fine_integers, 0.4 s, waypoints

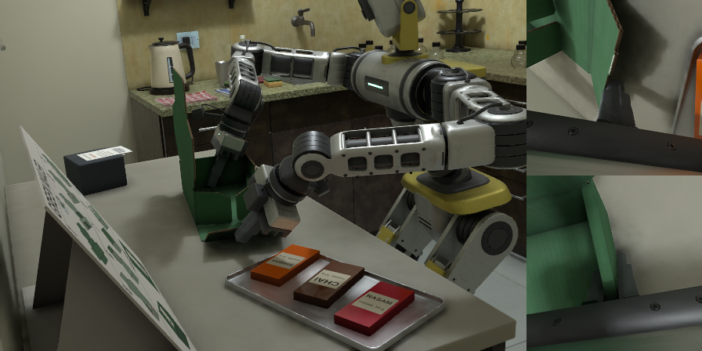R 493 -68 20, 45 -3 -89, -6 -100 1, 10. L 514 306 33, 46 -51 -73, 4 83 -55, 0. Base. Camera 732 1275 447, -25 -92 -30, -96 28 -7
49349,-6785,2029,30326,-864,7290,976,51351,30560,3328,-1322,25574,-7807,0,0,0,0

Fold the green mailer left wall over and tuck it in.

49549,-6717,1391,30286,-834,7536,926,51190,26440,5328,-1991,24852,-10494,4933,2,-4,0
